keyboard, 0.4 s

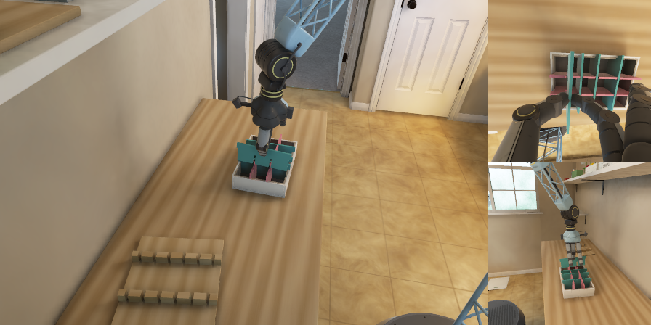R 71 612 904, -4 100 9, 26 -7 96, 0, tips 0 -12 175, 30 111 168, 0 10 177, -30 125 156. Base. Camera 757, 1 60 80, 100 -2 0

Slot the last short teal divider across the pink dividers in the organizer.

> f9
